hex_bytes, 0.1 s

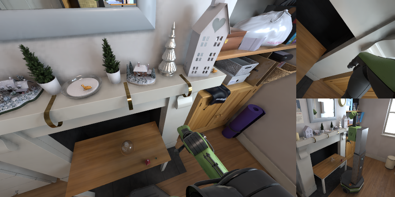R 213 604 273, 35 94 3, -21 4 98, 72, tips 15 -12 123, 15 106 124, 7 43 74, -10 41 66. Base. Head -14 45. Camera 1037, 0 70 71, 100 0 0

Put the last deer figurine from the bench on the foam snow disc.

82A80687B800800800410800800800800800800800800800800800800800800800800800
